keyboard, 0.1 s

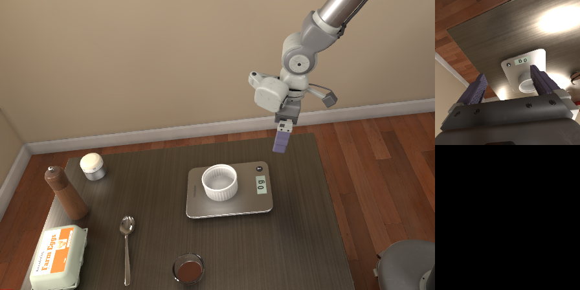R 60 662 716, -21 98 3, -14 0 -99, 94. Camera 814, -10 69 72, 99 14 0

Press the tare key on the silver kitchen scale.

esc
